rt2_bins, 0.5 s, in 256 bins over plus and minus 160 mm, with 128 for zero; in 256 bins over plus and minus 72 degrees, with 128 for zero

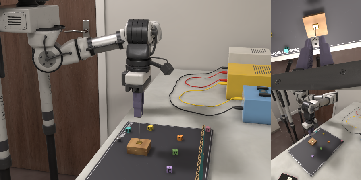R 651 -222 133, 0 0 -100, 7 -100 0, 13. Camera 926 -1118 482, -29 91 -29, 95 30 0

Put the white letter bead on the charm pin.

0 129 128 108 128 128 128 255
